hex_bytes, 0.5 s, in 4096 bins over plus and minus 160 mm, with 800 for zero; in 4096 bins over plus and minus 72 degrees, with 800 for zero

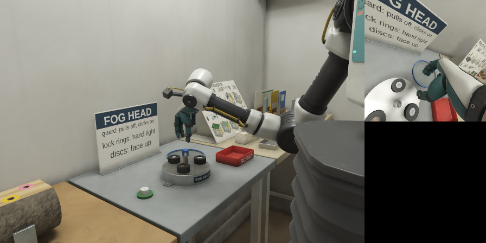R -2 256 931, 0 100 1, -38 -1 92, 52, tips 15 13 124, 24 80 126, 6 80 125, -10 40 65, -21 39 60. Camera 1234, -1 21 98, 100 3 0

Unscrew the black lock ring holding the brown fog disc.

A1936390680080080074E800800800800800800800800800800800800800800800
